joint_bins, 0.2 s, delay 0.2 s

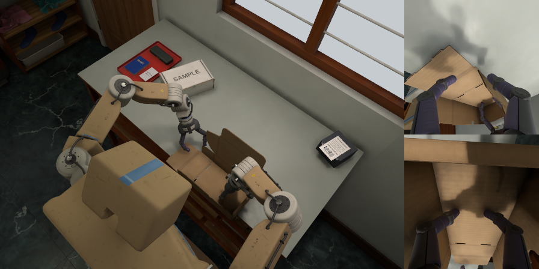R joints 97 0 -119 80 -51 11 -7, 410 -33 20, 2 19 -98, -100 0 -2, 46, tips 0 -32 146, 0 31 146. L joints 97 29 -120 74 -46 30 -71, 464 196 44, -5 -43 -90, 83 -52 20, 60, tips 0 38 146, 0 -38 147. Torso joints 499. Base. Camera -29 -242 1227, 40 33 -85, 67 -74 2

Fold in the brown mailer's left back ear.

128 128 128 128 128 128 128 112 128 129 128 128 128 128 129 141 132 161 129 107 135 120 128 128 128 128 128 128 128 128 128 128
